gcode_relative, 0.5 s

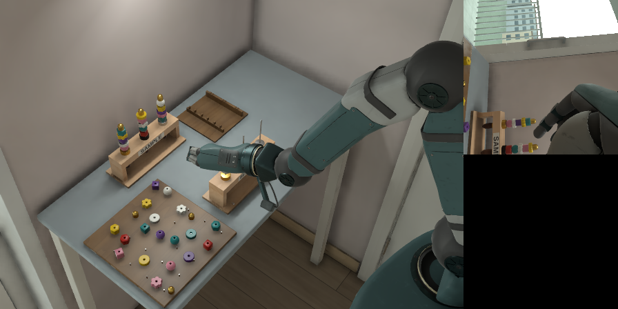R 567 185 174, 74 -15 -66, 50 78 38, 14, tips 15 26 124, 16 67 126, 6 43 74. Base. Camera -91 673 1090, 51 -44 -74, -64 -76 2

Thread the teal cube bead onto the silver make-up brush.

G91 G1 X5.7 Y27.8 Z-24.4 A14.7 B12.4 C-4.2 S14.5
